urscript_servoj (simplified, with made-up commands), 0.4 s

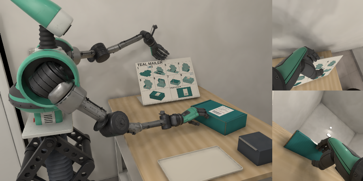R joints 42 0 -44 42 91 28 -60, 717 -36 46, 77 5 -63, 63 4 77, 43, tips 15 19 125, 21 78 126, 4 75 125, -12 75 122, -28 78 110. L joints 80 37 -39 40 41 -66 107, 742 472 307, 74 -38 -56, -6 -86 50, 36, tips 15 -21 124, 21 -72 125, 4 -72 125, -13 -72 121, -26 -73 109. Torso joints 317. Base. Camera 117 -972 624, 24 91 -35, 96 -28 -5
right: servoj([0.7313, 0.0033, -0.7624, 0.7411, 1.5867, 0.4915, -1.0467])
right: rq_move(142)
right: set_thumb([0.015, 0.019, 0.125])
right: set_index([0.021, 0.078, 0.126])
right: set_middle([0.004, 0.075, 0.125])
right: set_ring([-0.012, 0.075, 0.122])
right: set_little([-0.028, 0.078, 0.110])
left: servoj([1.3949, 0.6455, -0.6836, 0.6937, 0.7163, -1.1507, 1.8696])
left: rq_move(159)
left: set_thumb([0.015, -0.021, 0.124])
left: set_index([0.021, -0.072, 0.125])
left: set_middle([0.004, -0.072, 0.125])
left: set_ring([-0.013, -0.072, 0.121])
left: set_little([-0.026, -0.073, 0.109])
set_torso([0.317])
set_base([0.000, 0.000, 0.0000])

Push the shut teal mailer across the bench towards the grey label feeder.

right: servoj([0.6402, 0.0407, -0.7259, 0.8970, 1.6339, 0.5258, -1.1617])
right: rq_move(100)
right: set_thumb([0.015, 0.010, 0.125])
right: set_index([0.021, 0.084, 0.125])
right: set_middle([0.004, 0.083, 0.125])
right: set_ring([-0.012, 0.084, 0.121])
right: set_little([-0.028, 0.086, 0.110])
left: servoj([1.3729, 0.6502, -0.6829, 0.7711, 0.7009, -1.1866, 1.9219])
left: rq_move(134)
left: set_thumb([0.015, -0.016, 0.124])
left: set_index([0.021, -0.077, 0.125])
left: set_middle([0.004, -0.077, 0.125])
left: set_ring([-0.013, -0.078, 0.122])
left: set_little([-0.025, -0.084, 0.109])
